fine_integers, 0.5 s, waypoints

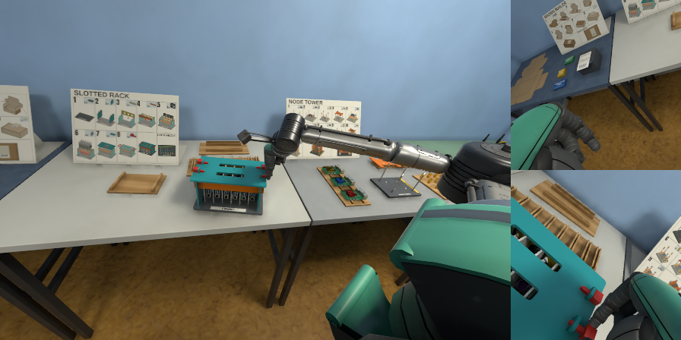R 474 -442 944, 1 -3 -100, 81 -58 2, 3, tips 16 34 124, 15 59 126, 6 45 62, -10 43 56, -22 42 51. L 375 358 1126, -1 -1 -100, -100 0 1, 19, tips 15 -23 124, 15 -71 125, 7 -43 74, -10 -40 66, -21 -39 60. Base. Head -40 29. Camera 130 -59 1304, 60 -57 -57, -64 -76 9
47446,-44238,94380,27731,14191,-60,316,1582,3369,12419,1550,5900,12619,642,4469,6248,-998,4332,5565,-2204,4204,5086,37533,35811,112585,22098,-22125,-73,1900,1507,-2308,12416,1481,-7110,12510,654,-4305,7402,-957,-4023,6571,-2134,-3944,5951,0,0,0,-7007,5001

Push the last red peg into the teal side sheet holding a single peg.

48128,-43494,94311,27736,14190,-59,0,1680,5046,11828,1857,3981,11909,638,4478,6251,-1009,4357,5542,-2153,4165,5087,37570,35835,112564,22095,-22122,-71,1915,1517,-2397,12403,1474,-7079,12505,645,-4345,7373,-961,-4038,6572,-2136,-3948,5960,1,2,4,-6979,5005
